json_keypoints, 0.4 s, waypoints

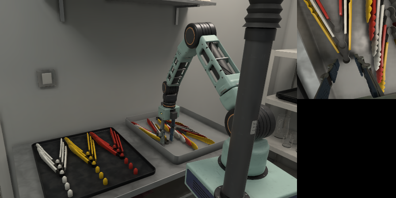R 537 7 36, 0 0 -100, 19 -98 0, 50. Base. Camera -447 525 614, 88 -36 -31, -37 -93 3
{"arm": {"points": [537.0, 7.2, 156.3, 530.8, 41.7, 36.4, 544.0, -26.7, 36.2]}, "base": [0.0, 0.0, 0.000]}

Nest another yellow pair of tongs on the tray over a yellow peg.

{"arm": {"points": [536.5, 7.2, 149.7, 530.8, 41.7, 29.7, 544.1, -26.7, 29.7]}, "base": [-0.1, 0.0, 0.000]}
